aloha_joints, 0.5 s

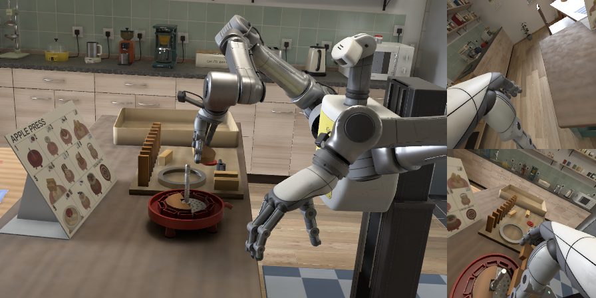R joints 128 17 -89 95 123 -111 -167, 500 84 214, 20 -5 -98, -6 -100 3, 101, tips 8 -13 132, 24 100 135, 6 109 134, -11 121 127. L joints 75 145 -74 138 94 -51 38, 342 577 211, 0 0 -100, -94 -34 0, 104, tips 9 10 133, 25 -112 135, 6 -113 135, -11 -113 131. Torso joints 576. Camera 507 1340 625, -6 -95 -31, -100 4 6
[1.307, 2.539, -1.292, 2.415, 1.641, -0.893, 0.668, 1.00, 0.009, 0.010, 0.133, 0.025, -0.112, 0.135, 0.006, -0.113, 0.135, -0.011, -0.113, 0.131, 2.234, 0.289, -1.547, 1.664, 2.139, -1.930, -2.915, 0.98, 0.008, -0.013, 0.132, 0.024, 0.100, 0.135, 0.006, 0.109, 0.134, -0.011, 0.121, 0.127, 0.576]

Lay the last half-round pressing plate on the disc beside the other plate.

[1.308, 2.541, -1.292, 2.416, 1.643, -0.892, 0.666, 1.00, 0.009, 0.010, 0.133, 0.025, -0.112, 0.135, 0.007, -0.113, 0.135, -0.011, -0.113, 0.131, 2.009, 0.282, -1.404, 1.823, 1.803, -2.011, -2.991, 0.83, 0.009, -0.008, 0.133, 0.023, 0.101, 0.135, 0.007, 0.101, 0.134, -0.011, 0.121, 0.127, 0.576]
